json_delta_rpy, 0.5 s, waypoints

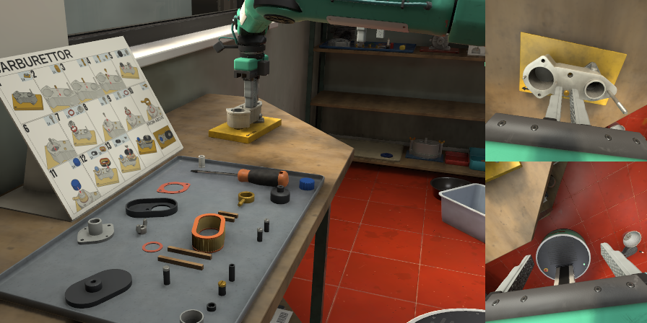R 487 -118 259, 0 0 -100, 0 -100 0, 110. L 717 94 84, 0 0 -100, 16 -99 0, 14. Base. Camera -62 1171 404, 56 -75 -34, -80 -60 1

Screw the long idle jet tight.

{"right": {"position": {"x": 0.0, "y": -0.2, "z": 0.2}}, "left": {"position": {"x": 0.3, "y": 0.2, "z": 0.7}, "rotation": {"roll": 0.4, "pitch": -0.3, "yaw": 62.0}}}
